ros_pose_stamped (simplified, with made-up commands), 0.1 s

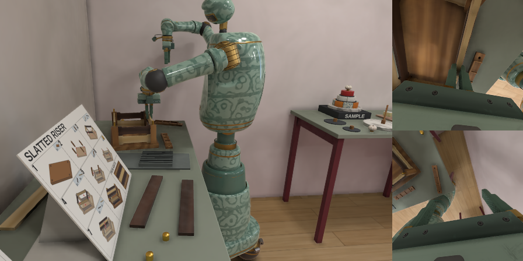R 361 -344 372, 0 -1 -100, -1 -100 1, 110. L 414 59 116, 0 0 -100, -96 -29 0, 8. Base. Camera 181 1414 485, -1 -95 -31, -100 0 4
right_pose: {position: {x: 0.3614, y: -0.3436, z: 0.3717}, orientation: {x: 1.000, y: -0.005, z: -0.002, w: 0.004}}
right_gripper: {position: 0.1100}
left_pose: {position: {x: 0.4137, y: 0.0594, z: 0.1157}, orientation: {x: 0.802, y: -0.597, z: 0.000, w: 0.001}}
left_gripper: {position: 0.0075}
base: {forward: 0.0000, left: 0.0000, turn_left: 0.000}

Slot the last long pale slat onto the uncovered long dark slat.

right_pose: {position: {x: 0.3614, y: -0.3434, z: 0.3717}, orientation: {x: 1.000, y: -0.005, z: -0.002, w: 0.004}}
left_pose: {position: {x: 0.4141, y: 0.0592, z: 0.1012}, orientation: {x: 0.802, y: -0.597, z: 0.001, w: 0.002}}
left_gripper: {position: 0.0005}
